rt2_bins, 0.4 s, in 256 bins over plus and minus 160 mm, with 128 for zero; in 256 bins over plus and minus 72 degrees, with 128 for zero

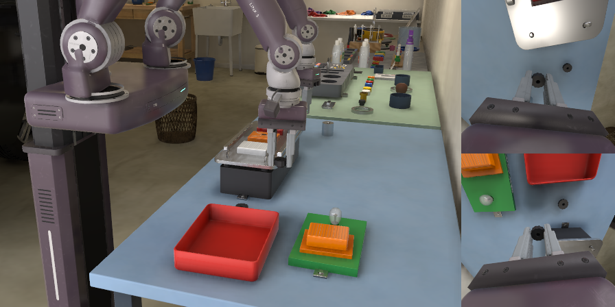R 445 -130 121, -1 1 -100, -99 -11 1, 26. L 417 318 116, -1 -1 -100, -93 38 0, 27. Base. Camera 621 -1135 491, -26 91 -33, 96 27 0

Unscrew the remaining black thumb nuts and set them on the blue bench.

0 138 113 84 127 128 46 254 128 142 85 128 127 47 255 128 128 128
